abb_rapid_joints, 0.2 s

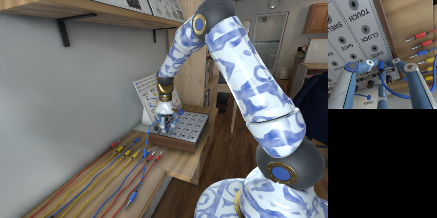R joints 11 30 -17 100 11 51 -80, 491 -192 77, 1 0 -100, 69 73 1, 22, tips 0 -20 146, 16 10 146, -16 10 146. Torso joints 523. Base. Camera 120 356 459, 53 -76 -39, -83 -56 -4
MoveAbsJ [11.4,29.6,-16.8,100.0,11.1,51.3,-79.5], vmax, fine, tool0;
g_MoveTo 21.9;
Set_thumb [0.0,-19.7,145.7];
Set_index [15.5,9.6,145.8];
Set_middle [-16.2,9.6,145.9];
Set_torso [523.4];
Set_base [0.0,0.0,0.0];

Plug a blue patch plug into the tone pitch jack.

g_MoveTo 26.4;
Set_thumb [0.0,-21.4,146.1];
Set_index [18.3,11.0,146.9];
Set_middle [-18.7,10.9,146.9];
Set_base [0.1,0.0,0.0];
